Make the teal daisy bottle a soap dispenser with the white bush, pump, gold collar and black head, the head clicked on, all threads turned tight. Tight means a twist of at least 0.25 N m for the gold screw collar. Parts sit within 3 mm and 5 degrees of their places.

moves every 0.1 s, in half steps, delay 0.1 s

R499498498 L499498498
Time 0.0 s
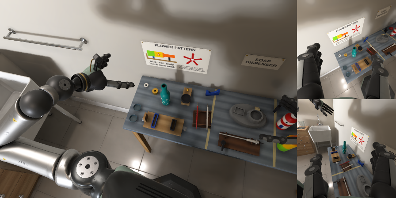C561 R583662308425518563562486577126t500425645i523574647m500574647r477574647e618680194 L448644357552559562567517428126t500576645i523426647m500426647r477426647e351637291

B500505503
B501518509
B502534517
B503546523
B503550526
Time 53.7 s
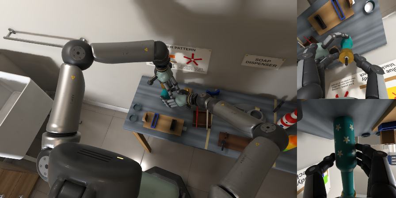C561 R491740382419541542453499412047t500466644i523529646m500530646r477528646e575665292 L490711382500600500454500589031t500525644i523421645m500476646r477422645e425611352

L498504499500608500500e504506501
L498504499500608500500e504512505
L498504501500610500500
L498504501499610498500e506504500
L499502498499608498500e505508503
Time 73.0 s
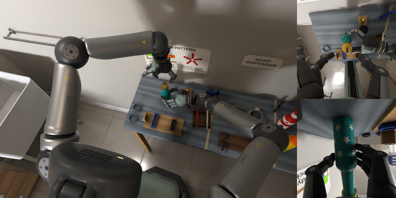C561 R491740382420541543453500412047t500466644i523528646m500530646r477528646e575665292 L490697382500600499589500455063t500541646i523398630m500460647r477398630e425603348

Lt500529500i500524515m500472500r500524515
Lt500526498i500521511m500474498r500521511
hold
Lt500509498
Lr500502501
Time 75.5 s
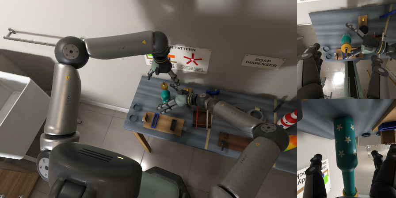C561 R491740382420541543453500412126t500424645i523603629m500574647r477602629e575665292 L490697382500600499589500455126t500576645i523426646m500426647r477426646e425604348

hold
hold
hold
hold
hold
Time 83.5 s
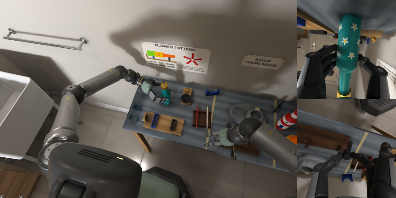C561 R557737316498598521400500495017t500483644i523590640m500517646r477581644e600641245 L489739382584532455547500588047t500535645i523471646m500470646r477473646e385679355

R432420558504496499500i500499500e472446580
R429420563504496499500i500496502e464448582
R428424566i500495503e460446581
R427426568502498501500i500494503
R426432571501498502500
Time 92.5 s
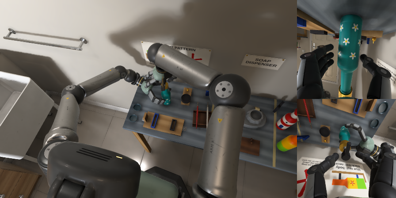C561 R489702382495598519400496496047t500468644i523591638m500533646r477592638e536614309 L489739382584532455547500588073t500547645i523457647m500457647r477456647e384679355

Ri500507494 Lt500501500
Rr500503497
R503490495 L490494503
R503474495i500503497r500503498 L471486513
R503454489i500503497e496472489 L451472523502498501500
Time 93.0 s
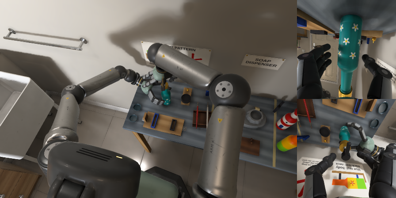C561 R489702382495598519400496496054t500463645i523599632m500535646r477599633e536614309 L488739383584531455547500588082t500551645i523451647m500451647r477451647e384679355

R504438480r500504497 L437452532504496507500
R506436465502500499500i500503498 L438432529508496512500
R508448450 L455410522511496515500
R511460440502498499500i500504497 L469406514507498510500
R515466439i500502498 L476414511500500500500
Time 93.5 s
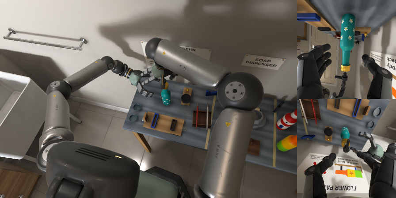C561 R490688375495598520400496496054t500463645i523601631m500535646r477602630e540605303 L473725391582540460544499590082t500551645i523451647m500451647r477451647e372667355

R512472444 L480432510493504492500
R508476450498500501500i500501499 L484448509490506488500
R506478458496502501500 L487464506492506488500
R507484469 L494476502495504491500
R504490478 L498488499496502495500
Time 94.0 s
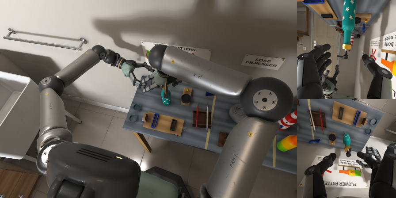C561 R493680361495598520400496496054t500463645i523601631m500535646r477601630e549600295 L467708394584534456546500589082t500551645i523451647m500451647r477451647e370660355

hold
hold
hold
hold
hold
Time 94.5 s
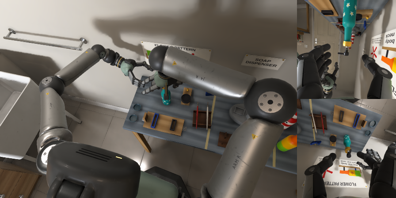C561 R493679359495598520400496496054t500463645i523602630m500535646r477601630e550599294 L467706394584531455547500588082t500551645i523451647m500451647r477451647e370659356

L505498494
hold
L503498495
hold
hold
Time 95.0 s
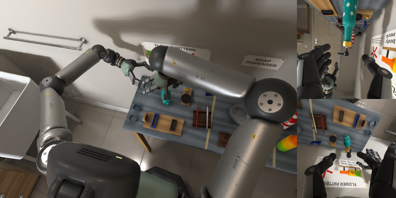C561 R493679359495598519400496496054t500463645i523602630m500535646r477601630e550599294 L467706394584531455547500588082t500551645i523451647m500451647r477451647e370660356

hold
hold
hold
hold
hold
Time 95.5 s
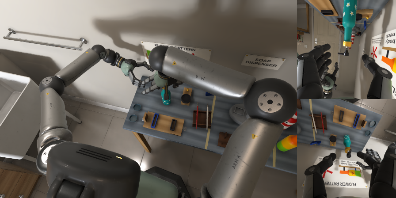C561 R493679359495598519400496496054t500463645i523602630m500535646r477601630e550599294 L467706394584531455547500588082t500551645i523451647m500451647r477451647e370660356

done
